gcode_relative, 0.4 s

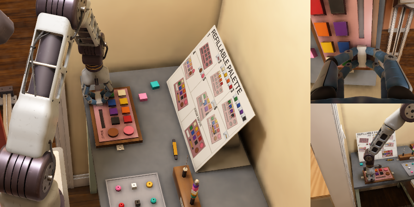R 525 482 33, 6 -3 -100, -100 1 -6, 16, tips 18 -17 145, 18 15 146, -18 15 145, -18 -16 145. Base. Camera 373 -773 1401, 19 65 -74, 98 -21 6

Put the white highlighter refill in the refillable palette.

G91 G1 X0.6 Y0.1 Z-1.3 A1.2 B2.4 C0.0 S18.0
M100 (thumb) 0.0 -19.0 8.0
M100 (index) 1.0 26.5 13.2
M100 (middle) 1.0 26.5 12.3
M100 (ring) 1.0 -26.3 12.2
